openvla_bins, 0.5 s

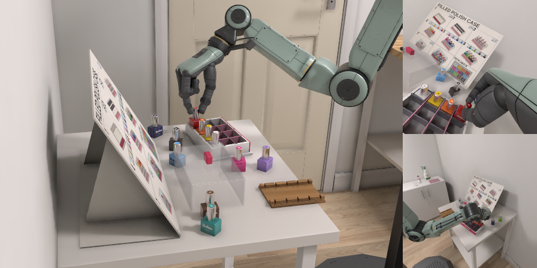R -16 -70 1457, -4 98 22, -91 5 -41, 5, tips 20 39 148, 22 71 150, 8 54 76, -14 52 67. Base. Camera 632, 2 -91 -42

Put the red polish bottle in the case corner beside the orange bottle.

129 140 133 128 128 129 0 128 128 128 128 128 128 128 128 128 128 128 128 128 128 128
